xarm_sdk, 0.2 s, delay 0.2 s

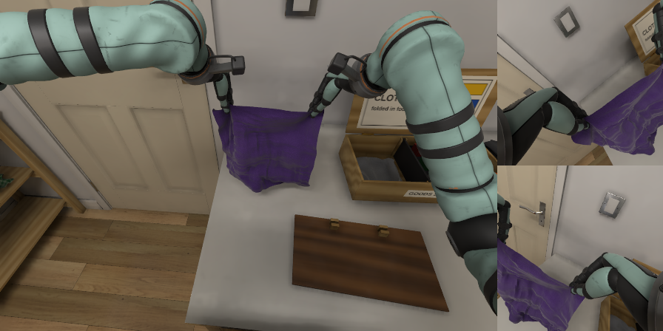R 573 -85 293, 1 42 -91, 100 0 2, 0, tips 10 35 105, 18 37 104, 4 41 107. L 575 91 293, 2 -18 -98, -100 1 -2, 0, tips 11 -34 104, 18 -39 104, 4 -41 106. Base. Head 5 38. Camera 160 8 564, 68 7 -73, 9 -100 -1
right.set_servo_cartesian([573.2, -85.2, 293.1, 179.0, -25.1, 90.7])
right.set_gripper_position(0)
right.move_thumb(10.4, 35.3, 104.6)
right.move_index(17.5, 36.9, 103.6)
right.move_middle(3.8, 40.6, 106.9)
left.set_servo_cartesian([575.0, 90.6, 293.4, -178.8, -10.2, -90.6])
left.set_gripper_position(0)
left.move_thumb(10.5, -34.2, 104.4)
left.move_index(17.7, -38.7, 104.3)
left.move_middle(4.1, -40.8, 106.3)
base.move(0.0, 0.0, 0.0)
head.move(5.0, 38.1)

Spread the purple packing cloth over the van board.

right.set_servo_cartesian([618.4, -80.9, 281.7, 176.4, -25.2, 91.9])
right.move_thumb(15.9, 63.3, 89.3)
right.move_index(14.4, 21.1, 94.2)
right.move_middle(4.6, 28.5, 98.8)
left.set_servo_cartesian([620.4, 94.6, 283.1, -176.0, -10.3, -91.2])
left.set_gripper_position(4)
left.move_thumb(15.9, -61.8, 90.2)
left.move_index(15.4, -22.7, 95.2)
left.move_middle(4.6, -29.0, 99.1)
base.move(0.0, -0.1, 0.0)
